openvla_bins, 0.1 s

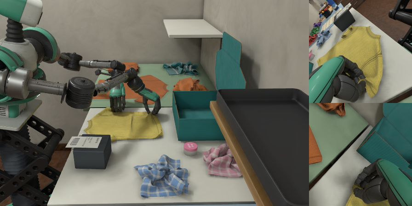R -16 41 1426, 0 91 40, 100 -4 9, 7, tips 15 35 125, 21 57 126, 4 57 125, -13 57 122, -28 58 110. L -199 33 1452, 0 92 39, -2 -39 92, 0, tips 17 -44 120, 21 -58 124, 4 -57 123, -13 -58 122, -28 -60 109. Base. Camera 1418, 0 -92 -40

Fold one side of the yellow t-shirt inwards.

127 128 128 128 128 128 0 128 129 127 128 127 128 128 127 128 128 127 128 128 126 128 128 129 128 128 128 128 0 128 128 128 128 129 127 128 128 128 128 128 128 128 128 128 128 128 128
